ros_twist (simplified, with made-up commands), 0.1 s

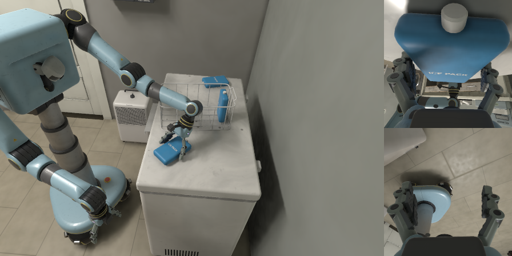R 513 -242 712, -1 0 -100, 0 -100 0, 104. L 598 134 860, -20 -49 -85, 94 -33 -3, 104. Camera 974 -475 1682, -30 66 -68, 89 46 5

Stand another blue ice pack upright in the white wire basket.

right_twist: {linear: {x: 0.000, y: 0.000, z: 0.000}, angular: {x: 0.00, y: 0.00, z: 0.00}}
right_gripper: {position: 0.104}
left_twist: {linear: {x: -0.002, y: -0.012, z: 0.001}, angular: {x: 0.00, y: 0.00, z: -0.06}}
left_gripper: {position: 0.064}
